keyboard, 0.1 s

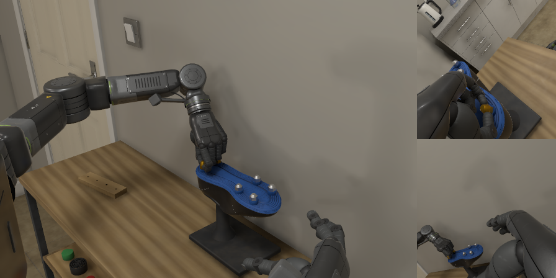R 82 429 561, -44 22 87, 84 -25 48, 96, tips 15 -12 123, 21 106 124, 4 106 125, -13 107 122, -28 104 102. L -41 581 1062, 0 100 -1, -34 1 94, 4, tips 18 -33 106, 18 -60 108, 6 -44 64, -10 -42 58, -21 -41 52. Base. Camera 785, -2 43 90, 100 6 0

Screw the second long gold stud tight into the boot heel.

L> x2 index 0 -1 1 ring 0 0 -1 little 0 0 -2
